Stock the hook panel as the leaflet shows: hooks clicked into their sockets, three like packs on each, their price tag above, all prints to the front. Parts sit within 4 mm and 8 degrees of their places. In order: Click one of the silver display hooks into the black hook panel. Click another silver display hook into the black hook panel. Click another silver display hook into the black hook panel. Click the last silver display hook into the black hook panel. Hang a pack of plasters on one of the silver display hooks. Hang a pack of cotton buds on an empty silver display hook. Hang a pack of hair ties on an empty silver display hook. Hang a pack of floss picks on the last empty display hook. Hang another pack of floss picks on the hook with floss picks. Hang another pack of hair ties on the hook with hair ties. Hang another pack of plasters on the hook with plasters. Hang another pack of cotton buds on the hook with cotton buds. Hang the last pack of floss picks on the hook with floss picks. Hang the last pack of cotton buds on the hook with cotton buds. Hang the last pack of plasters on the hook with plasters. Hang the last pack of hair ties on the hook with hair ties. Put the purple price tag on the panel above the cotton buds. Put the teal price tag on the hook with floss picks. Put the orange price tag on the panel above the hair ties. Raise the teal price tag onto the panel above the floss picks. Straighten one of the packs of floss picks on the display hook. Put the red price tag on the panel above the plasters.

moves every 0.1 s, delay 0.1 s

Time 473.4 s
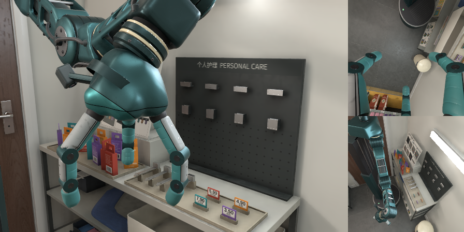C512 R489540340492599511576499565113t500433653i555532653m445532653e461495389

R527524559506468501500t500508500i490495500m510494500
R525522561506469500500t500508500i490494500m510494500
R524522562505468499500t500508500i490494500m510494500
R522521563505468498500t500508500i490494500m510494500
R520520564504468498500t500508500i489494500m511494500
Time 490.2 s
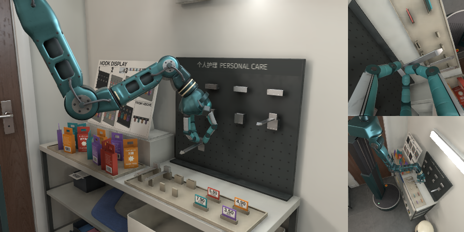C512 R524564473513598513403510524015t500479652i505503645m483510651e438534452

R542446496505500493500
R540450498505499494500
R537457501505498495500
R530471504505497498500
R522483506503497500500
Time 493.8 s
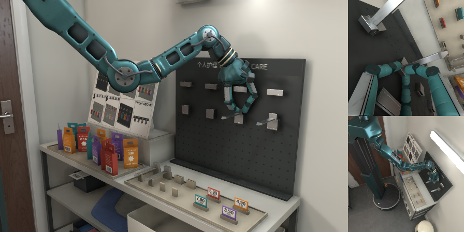C512 R552543477516597516403513522014t500479651i505503645m483510651e467516457

R500496501m512492494
Rm512492494
Rm512491494
hold
Rm512491494
R499499500500500500500m512491494
Rm512491494
Rm512491494
Rm512491494
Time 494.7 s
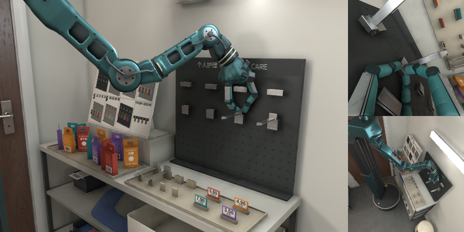C512 R552543477515598515403512522015t500479652i505503645m483510652e467515457

Rm512491494
Rm512491494
Rm512491494
Rm512491494
Rm512492494
Rt500505498m506496497
Rt500499500m500500501
Ri501501500m499501500
R500500500t500499500i502501501m499501500
Rt500499499i503502500m498501499
hold
Rt500499500
hold
R497498497
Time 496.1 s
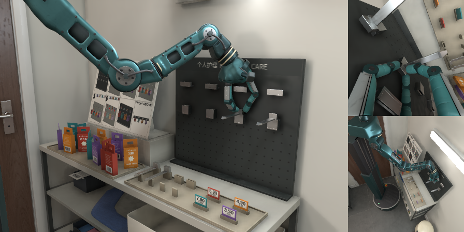C512 R552543477516598516403512522021t500476651i508505645m480511651e467515457

R492493493i507504504m499501501
R485489488501500498500i510506506
R479486485501501496500i510506505m498501501
R471490490501503495500t500498500i509505503m497502500
R464495499502505494500t500497501
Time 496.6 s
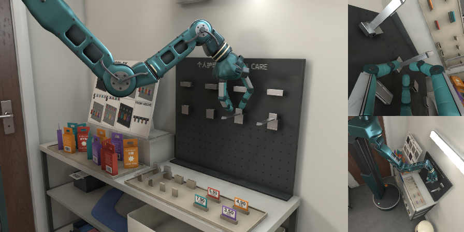C512 R546539472519597516404515523029t500475652i517510651m479512652e463519455

R456510508501504496500i504502501
R449526514
R448540515498500503500i502501501
R452548513496498506500
R455552511495497508500
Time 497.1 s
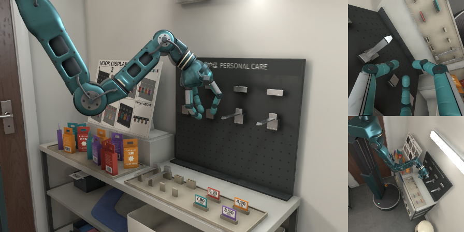C512 R523547476525596516406520528037t500473653i523513652m476514652e441533454

R457554509495496509500
R460552506495496509500
R464548503496497508500
R470539502497499506500
R478529501498500504500
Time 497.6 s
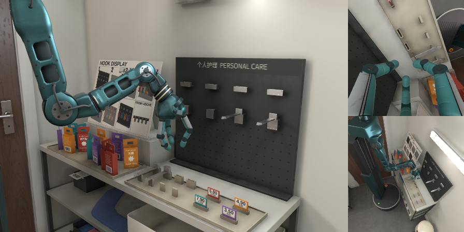C512 R500575480509599508402508521038t500473653i523514653m476514652e422538449

R487517500
R494508500
hold
hold
R500500500
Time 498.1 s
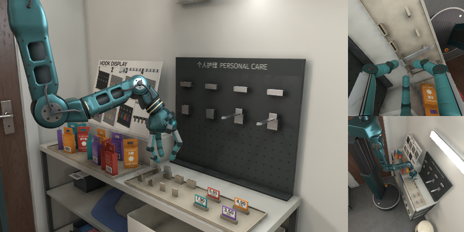C512 R493583480506600506402505521038t500473653i523514653m476514652e417538447

R501506501500500501500
R501513501
R502521501
R502525502500501500500
R501518501
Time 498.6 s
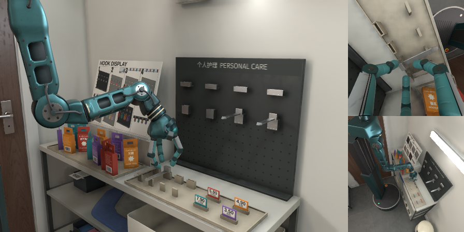C512 R494590480505600506402503521038t500473653i523514653m476514652e417538447

R501509501
hold
hold
hold
Rt500504500i499499501m502499501
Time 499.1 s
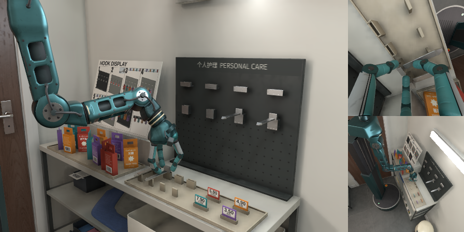C512 R494593481505600506402504522038t500473653i523513652m476514652e418538448

Rt500509500i494496501m507496501
R500502500501500500500t500504499i498499500m503498499
Rt500505498i494496498m506497497
Rt500508495i489494494m510494494
Rt500513494i484491492m514492492
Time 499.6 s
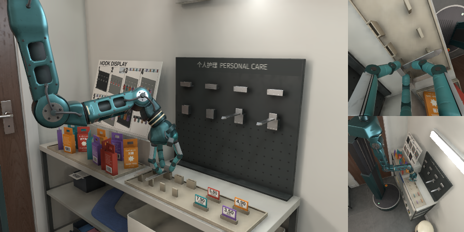C512 R494594480505600506402503522027t500478652i519511651m481511651e417538448

Rt500511495i488493494m513492493
Ri494496497
Ri498499500
Rm513493494
hold
R500499501
